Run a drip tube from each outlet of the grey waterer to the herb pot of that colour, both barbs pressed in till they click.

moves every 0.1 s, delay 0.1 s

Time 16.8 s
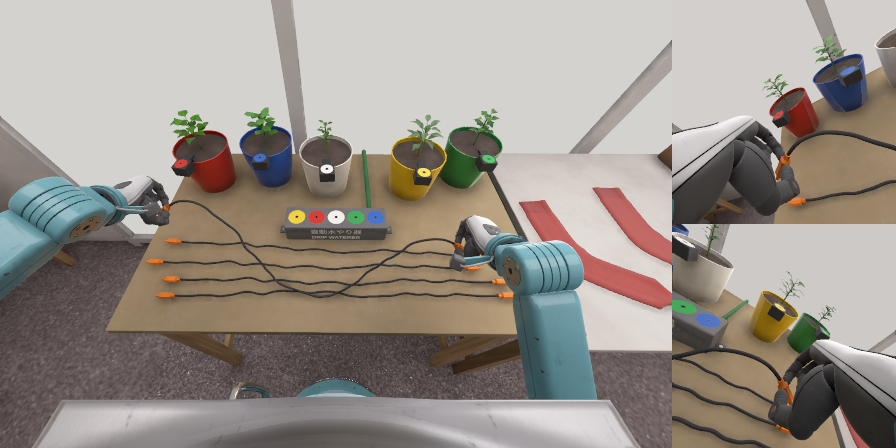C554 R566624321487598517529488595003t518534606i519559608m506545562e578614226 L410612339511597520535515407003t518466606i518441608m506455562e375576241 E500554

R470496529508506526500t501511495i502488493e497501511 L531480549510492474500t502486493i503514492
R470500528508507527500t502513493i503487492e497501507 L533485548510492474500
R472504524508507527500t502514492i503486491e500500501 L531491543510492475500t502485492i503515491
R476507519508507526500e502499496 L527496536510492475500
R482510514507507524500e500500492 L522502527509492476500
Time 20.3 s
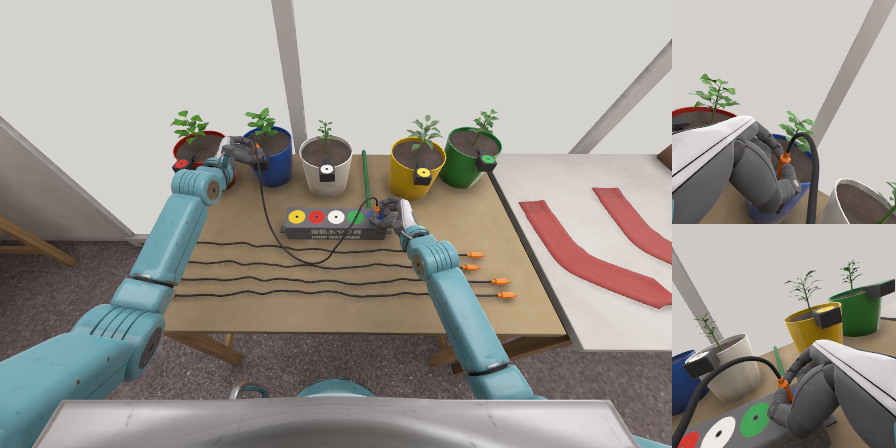C554 R525633353427548548554497584003t519534605i518558607m506545562e567616239 L452610386569542559562508422002t520465605i518441608m506455562e422603268 E500554

hold
Lt499484492
L500507500
L500504499498499501500
L496498497497499502500
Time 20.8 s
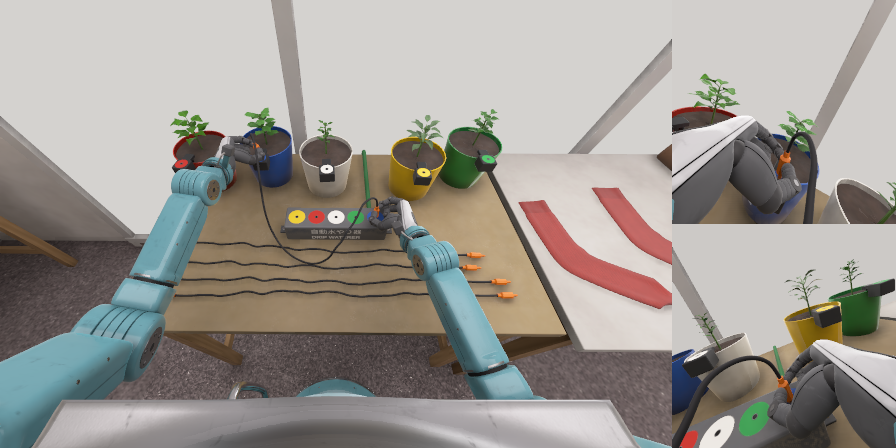C554 R525633353427548548554497584002t519535605i518559607m506545562e567616239 L452610386569543558562507422002t520465606i518441608m506455562e422603268 E500554

L492491493496500503500
R500504499 L486486489497500503500t500485492
L481488485497500503500t500489495i503514492
L478493483497500503500t500494497i502510494m500500499
L478496483497500503500t500494498
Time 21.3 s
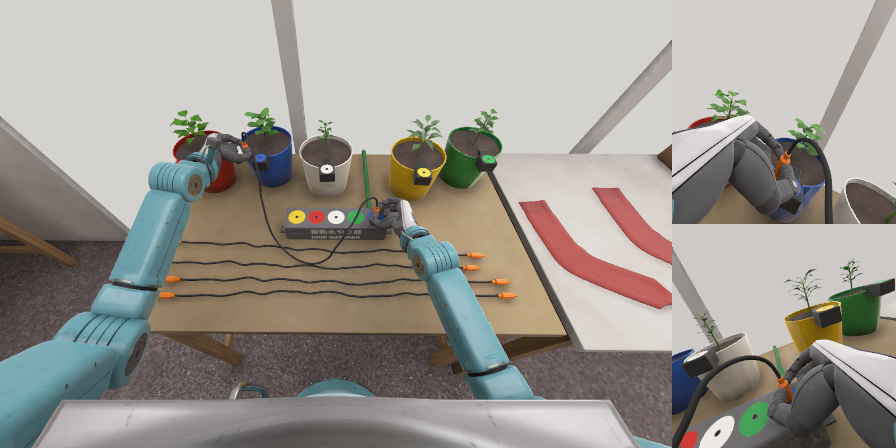C554 R525633352427548548554497584002t519535605i518559607m506545562e567616239 L445605380566550556562506422002t518465606i518441608m506455562e418603265 E500554

L481498485497500503500i502509494
L484500487497500503500m500500501
L489501491
L493501495499500501500
hold
